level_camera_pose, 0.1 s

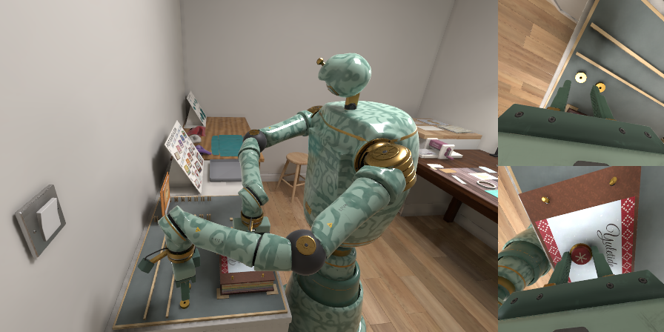R 31 596 623, 0 100 -1, -99 0 -14, 39. L -146 588 471, 0 100 0, -41 0 91, 38. Base. Camera 1462, 2 42 91, 100 -5 0
R508649406500600499401500486039 L463647368500600500459500591038 B500500500

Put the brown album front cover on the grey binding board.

R508649406500600499401499486000 L463638368500600500459500591038
